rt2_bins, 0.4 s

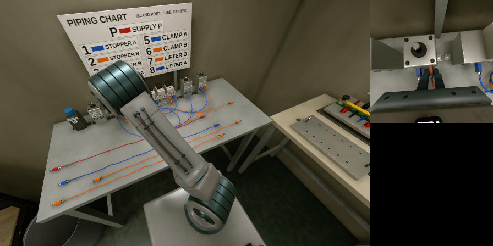R 674 213 58, 42 1 -91, 1 -100 0, 13. Base. Head -24 49. Camera -5 119 638, 60 -27 -76, -41 -91 0

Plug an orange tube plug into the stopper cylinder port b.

0 126 129 132 128 128 128 189 128 128 128 128 128
